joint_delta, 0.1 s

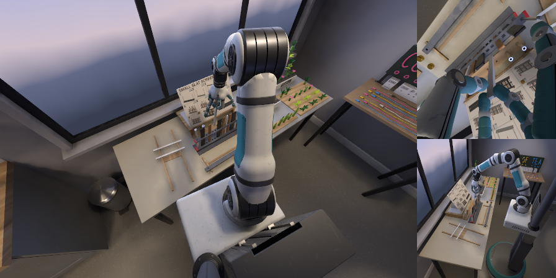R joints 17 28 100 1 52 -20, 580 -155 372, 0 1 -100, 100 4 0, 14, tips 0 -11 142, 89 -29 145, 12 12 145, -12 11 145, -89 -29 145. Torso joints 861. Base. Camera 7 157 1015, 50 -22 -83, -41 -91 0

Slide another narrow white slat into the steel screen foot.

R507485522493494450486t500500500i500500500m495499498r504499498l499500500 B500500500
